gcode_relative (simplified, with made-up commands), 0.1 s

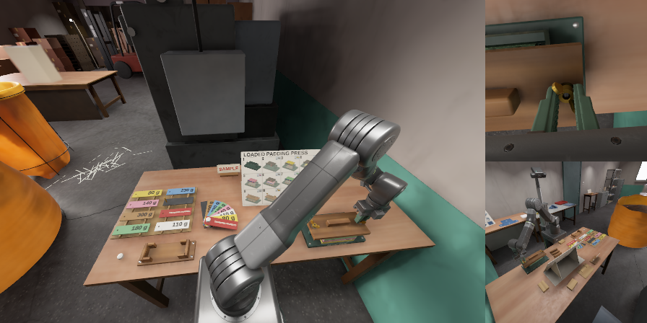R 250 -570 101, 0 0 -100, 1 -100 0, 16. Base. Camera -85 -12 763, 76 -7 -64, -10 -100 0

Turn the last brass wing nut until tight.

G91 G1 X0.0 Y0.0 Z0.0 A0.2 B-0.2 C-0.1 S30.3
